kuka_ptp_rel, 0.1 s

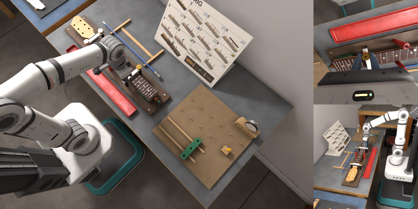R joints -5 -6 124 0 62 -167, 402 28 106, 0 0 -100, 14 99 0, 25. Torso joints 355. Camera 251 -363 891, 20 23 -95, 72 -70 -2

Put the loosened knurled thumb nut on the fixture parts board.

PTP_REL {A1 1.58, A2 0.24, A3 -0.90, A4 0.22, A5 0.80, A6 3.44}
GRIP(0.0)
